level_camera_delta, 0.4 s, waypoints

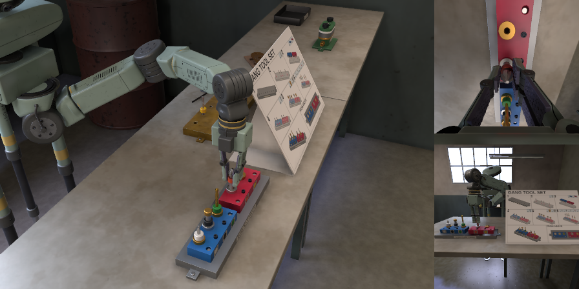R 29 667 844, 0 100 0, 91 0 -41, 18. Base. Camera 767, -1 56 83, 100 1 0

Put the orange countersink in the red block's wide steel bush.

R500522500500500500482 B500500500
